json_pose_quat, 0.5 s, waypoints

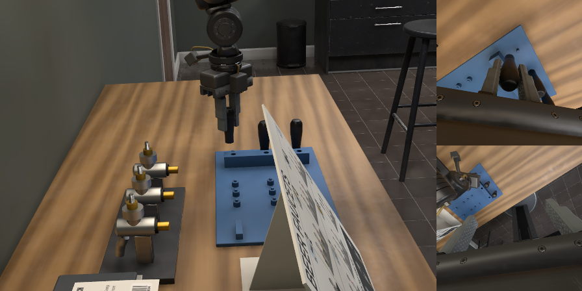R 457 19 511, 0 0 -100, 0 -100 0, 110. L 491 202 94, 0 0 -100, -41 -91 0, 26. Camera 67 1291 552, 35 -85 -40, -93 -36 -5
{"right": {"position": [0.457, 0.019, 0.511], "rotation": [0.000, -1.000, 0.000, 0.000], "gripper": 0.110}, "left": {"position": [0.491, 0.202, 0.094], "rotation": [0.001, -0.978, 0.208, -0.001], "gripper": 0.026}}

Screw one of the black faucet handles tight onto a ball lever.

{"right": {"position": [0.456, 0.020, 0.511]}, "left": {"position": [0.494, 0.390, 0.172], "rotation": [-0.001, -0.996, -0.086, 0.000], "gripper": 0.000}}
